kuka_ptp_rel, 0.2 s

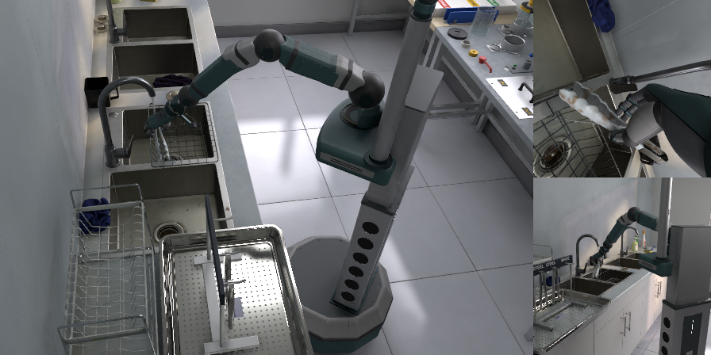R joints -18 65 73 -1 -41, 748 212 110, 32 -31 -90, 65 76 -3, 26, tips 15 25 125, 24 68 125, 6 65 126. Torso joints 772. Base. Camera -214 1374 1376, 28 -65 -71, -89 -45 7

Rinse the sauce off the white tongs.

PTP_REL {A1 0.04, A2 0.09, A3 -0.25, A4 0.42, A5 0.65}
GRIP(11.4)
